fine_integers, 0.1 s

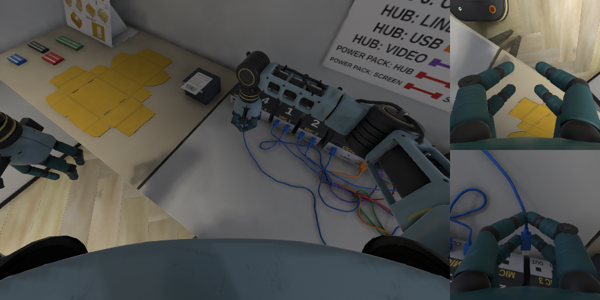R 512 -70 64, -1 0 -100, 25 97 0, 0, tips 18 -1 130, 19 7 131, -19 14 131, -19 -11 130. L 289 371 190, 0 -1 -100, 0 100 -1, 27, tips 18 21 131, 19 -22 131, -19 -22 131, -19 22 131. Base. Head 0 60. Camera 119 1 571, 50 0 -87, 0 -100 0
51229,-6993,6404,-3984,-31100,14,0,1847,-150,13027,1857,736,13080,-1857,1376,13058,-1857,-1117,13013,28866,37060,18986,-41,31389,-84,2656,1848,2119,13097,1857,-2157,13083,-1857,-2160,13112,-1857,2187,13095,0,0,0,-9,10490

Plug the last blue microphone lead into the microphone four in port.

53684,-9159,4808,-8617,-30229,0,0,1850,2969,10580,1857,-3617,9046,-1857,-3078,9369,-1857,3157,9377,28871,37091,18970,-40,31394,-97,2710,1848,2114,13101,1857,-2085,13111,-1857,-2168,13107,-1857,2192,13089,-6,-8,-1,-9,10471
